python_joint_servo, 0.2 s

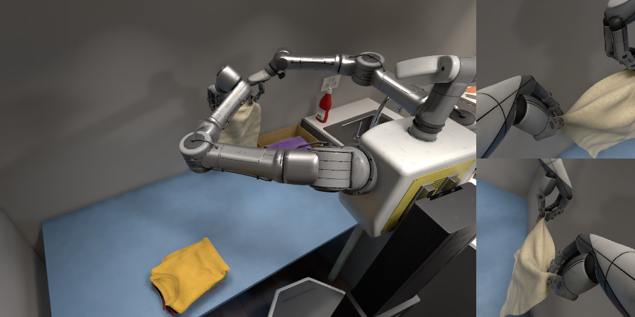R joints 95 21 -82 61 106 -48 -11, 768 118 415, 0 0 -100, 41 91 0, 0, tips 18 46 131, 26 63 135, 6 62 135, -11 59 131. L joints 55 57 -43 104 46 -81 56, 741 303 418, 4 0 -100, -99 -10 -4, 0, tips 18 -47 132, 24 -64 136, 7 -62 135, -11 -56 132. Torso joints 905. Base. Camera -293 676 1081, 68 -32 -66, -38 -92 5
right.servo_j([1.663, 0.368, -1.433, 1.060, 1.852, -0.846, -0.190])
right.gripper.move(0.000)
right.move_thumb(0.018, 0.046, 0.131)
right.move_index(0.026, 0.063, 0.135)
right.move_middle(0.006, 0.062, 0.135)
right.move_ring(-0.011, 0.059, 0.131)
left.servo_j([0.962, 0.992, -0.756, 1.811, 0.808, -1.409, 0.984])
left.gripper.move(0.000)
left.move_thumb(0.018, -0.047, 0.132)
left.move_index(0.024, -0.064, 0.136)
left.move_middle(0.007, -0.062, 0.135)
left.move_ring(-0.011, -0.056, 0.132)
torso.move(0.905)
base.move(0.000, 0.000, 0.000)

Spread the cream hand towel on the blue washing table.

right.servo_j([1.664, 0.363, -1.433, 1.055, 1.852, -0.847, -0.189])
right.move_thumb(0.019, 0.064, 0.123)
right.move_index(0.023, 0.049, 0.129)
right.move_middle(0.006, 0.056, 0.132)
left.servo_j([0.959, 0.995, -0.754, 1.810, 0.809, -1.405, 0.981])
left.move_thumb(0.019, -0.065, 0.124)
left.move_index(0.022, -0.046, 0.129)
left.move_middle(0.006, -0.054, 0.131)
